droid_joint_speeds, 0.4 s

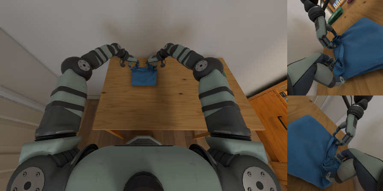R joints 101 6 35 43 2 -44 -70, 666 -58 32, 0 0 -100, 42 91 0, 36, tips 13 15 104, 18 64 105, 3 64 105, -11 64 102. L joints 101 7 32 44 -1 -43 -67, 669 72 32, 0 -1 -100, -46 89 0, 37, tips 13 -14 104, 18 -64 105, 3 -64 105, -10 -64 103. Torso joints 647. Base. Head 0 60. Camera 123 0 563, 49 0 -87, 0 -100 0

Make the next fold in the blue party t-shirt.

[0.09, 0.03, 0.00, 0.09, 0.03, 0.03, 0.04, 0.54, 0.000, 0.000, 0.000, 0.000, 0.000, 0.000, 0.000, 0.000, 0.000, 0.000, 0.000, 0.000, 0.10, 0.04, 0.00, 0.12, 0.03, 0.04, 0.04, 0.54, 0.000, 0.000, 0.000, 0.000, 0.000, 0.000, 0.000, 0.000, 0.000, 0.000, 0.000, 0.000, 0.000, 0.000, 0.000, 0.000, 0.00, 0.00]
